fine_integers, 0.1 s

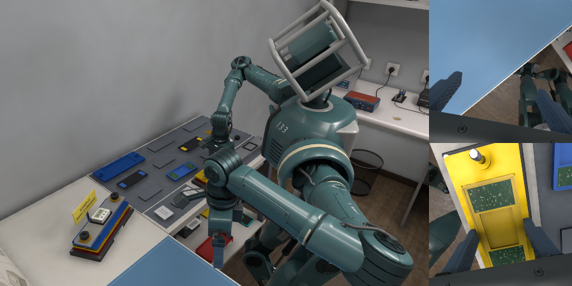R 309 -208 49, 0 -1 -100, 82 -57 1, 67. L 273 370 260, 0 0 -100, 0 -100 0, 110. Base. Camera 254 886 849, 6 -84 -54, -100 -8 2
30929,-20764,4851,27756,14529,-74,6656,27337,37016,25959,31408,16,7,11000,0,0,0

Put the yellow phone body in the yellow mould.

30938,-20772,4750,27755,14531,-77,8156,27353,37008,25964,31408,15,6,11000,2,1,1
